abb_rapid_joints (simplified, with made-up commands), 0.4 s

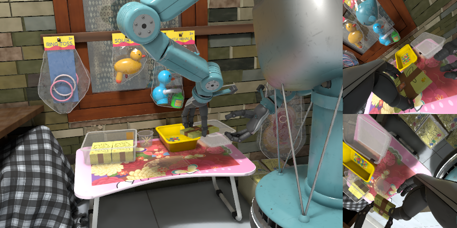R joints 29 8 -71 81 31 -24 148, 327 177 399, 12 99 -1, 0 -1 -100, 46, tips 15 16 124, 21 77 126, 4 78 125. L joints 23 66 -76 124 -30 -66 111, 330 295 402, -1 -1 -100, -98 -22 1, 71, tips 15 -4 125, 21 -90 126, 4 -90 125. Torso joints 22. Camera -729 704 807, 91 -28 -29, -30 -95 -4
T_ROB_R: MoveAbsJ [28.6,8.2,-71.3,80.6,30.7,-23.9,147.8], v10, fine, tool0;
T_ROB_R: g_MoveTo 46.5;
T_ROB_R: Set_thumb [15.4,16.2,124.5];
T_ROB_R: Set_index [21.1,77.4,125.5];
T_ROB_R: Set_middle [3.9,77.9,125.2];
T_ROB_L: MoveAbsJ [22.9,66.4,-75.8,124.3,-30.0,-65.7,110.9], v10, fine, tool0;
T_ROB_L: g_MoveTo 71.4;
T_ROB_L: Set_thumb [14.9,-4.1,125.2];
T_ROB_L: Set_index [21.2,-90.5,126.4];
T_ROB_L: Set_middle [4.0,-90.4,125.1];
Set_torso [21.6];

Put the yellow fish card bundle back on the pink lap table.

T_ROB_R: MoveAbsJ [26.6,19.9,-70.7,93.2,32.4,-24.7,148.2], v200, fine, tool0;
T_ROB_R: g_MoveTo 80.5;
T_ROB_R: Set_thumb [15.4,-1.4,124.5];
T_ROB_R: Set_index [20.9,94.6,125.6];
T_ROB_R: Set_middle [3.8,94.9,125.2];
T_ROB_L: MoveAbsJ [23.2,67.0,-72.6,117.6,-21.6,-69.2,126.0], v200, fine, tool0;
T_ROB_L: g_MoveTo 56.3;
T_ROB_L: Set_thumb [16.0,-28.7,124.2];
T_ROB_L: Set_index [21.0,-77.1,126.5];
T_ROB_L: Set_middle [4.1,-79.1,124.0];
